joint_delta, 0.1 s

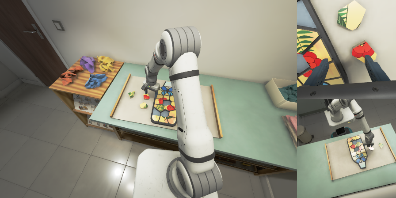R joints -20 40 103 0 37 -136, 566 187 73, 0 0 -100, 40 92 0, 71. Torso joints 514. Base. Camera -1 157 739, 62 5 -79, 9 -100 0

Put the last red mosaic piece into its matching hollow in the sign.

R477533447500521603500
